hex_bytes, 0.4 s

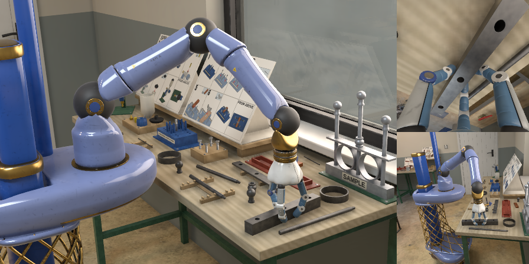R 196 689 1395, 0 100 0, 60 0 -80, 37, tips 0 -24 150, 22 17 149, -21 16 149. Base. Camera 710, -2 31 95, 100 5 0

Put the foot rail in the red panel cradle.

7FF7F76B2800800800D96800800800800800800800800800800800800
